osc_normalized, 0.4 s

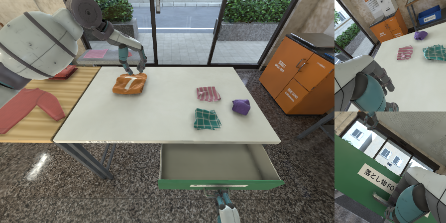R 321 -223 683, 75 0 -67, 67 0 75, 1, tips 21 49 152, 24 70 154, 6 70 155. L 760 149 1061, 0 0 -100, -57 82 0, 27, tips 21 -34 153, 30 -82 154, 5 -82 154. Base. Head 0 48. Camera 222 0 1373, 67 0 -74, 0 -100 0

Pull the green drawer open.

[-0.033, -0.003, -0.002, 0.000, 0.000, 0.000, 1.00, 0.000, 0.000, 0.000, 0.000, 0.000, 0.000, 0.000, 0.000, 0.000, 0.000, 0.000, 0.000, 0.000, 0.000, 0.000, 0.54, 0.000, 0.000, 0.000, 0.000, 0.000, 0.000, 0.000, 0.000, 0.000, 0.000, 0.000, 0.000, 0.000, 0.000]
